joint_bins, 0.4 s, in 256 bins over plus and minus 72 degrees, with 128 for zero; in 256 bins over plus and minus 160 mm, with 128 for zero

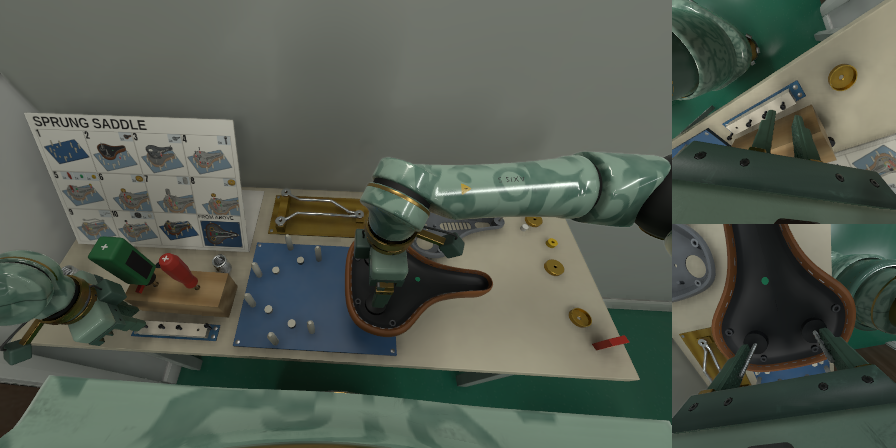R joints 78 24 -95 118 -142 104 -30, 339 -54 148, -1 1 -100, -100 -3 1, 95. L joints 106 93 -148 126 72 -53 13, 257 396 60, 10 -10 -99, 70 71 0, 24. Torso joints 379. Base. Camera 123 4 616, 56 4 -83, 6 -100 0

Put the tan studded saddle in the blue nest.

128 97 131 99 129 132 129 195 128 129 129 129 129 127 128 56 127 128 128 128
